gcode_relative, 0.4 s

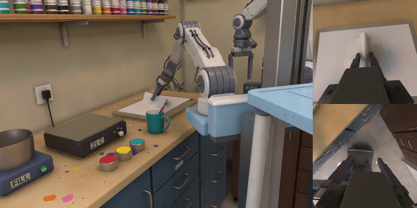R 564 -59 209, 0 0 -100, 0 -100 0, 80. L 914 276 61, 40 40 -83, 71 -71 0, 28. Camera -524 551 450, 94 -19 -28, -21 -98 -5

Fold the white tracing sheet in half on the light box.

T2 G91 G1 X0.1 Y-0.1 Z13.1 A0.0 B0.0 C0.0 S23.7
